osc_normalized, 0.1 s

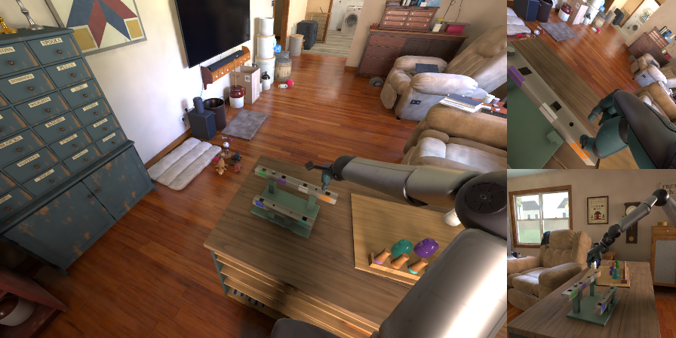R 638 150 189, 3 0 -100, 98 21 3, 16, tips 15 25 124, 15 68 126, 7 43 74, -10 40 66, -21 39 60. Base. Camera 18 188 796, 66 30 -69, 41 -91 0

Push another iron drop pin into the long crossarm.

[-0.027, -0.148, -0.009, -0.004, 0.000, -0.035, 0.67, 0.000, 0.000, 0.000, 0.000, 0.000, 0.000, 0.000, 0.000, 0.000, 0.000, 0.000, 0.000, 0.000, 0.000, 0.000, 0.000, 0.000, 0.000]
